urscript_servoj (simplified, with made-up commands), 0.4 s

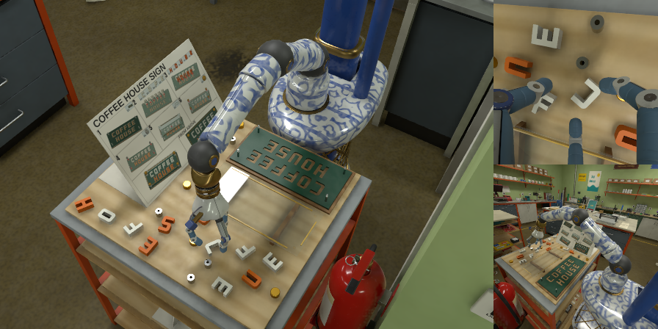R joints -3 48 -5 61 21 59 105, 712 74 78, 24 25 -94, -35 -88 -32, 64, tips 0 -40 147, 35 20 146, -35 20 147. Torso joints 484. Base. Camera 1217 479 1209, -53 -32 -79, -54 84 1
servoj([-0.0605, 0.8367, -0.0802, 1.0601, 0.3593, 1.0229, 1.8328])
rq_move(140)
set_thumb([0.000, -0.040, 0.147])
set_index([0.035, 0.020, 0.146])
set_middle([-0.035, 0.020, 0.147])
set_torso([0.484])
set_base([0.000, 0.000, 0.0000])

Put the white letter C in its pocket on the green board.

servoj([0.0105, 0.8863, -0.0272, 1.0179, 0.4622, 1.0730, 1.8536])
set_thumb([0.000, -0.040, 0.146])
set_middle([-0.035, 0.020, 0.146])
set_base([0.000, 0.000, -0.0001])
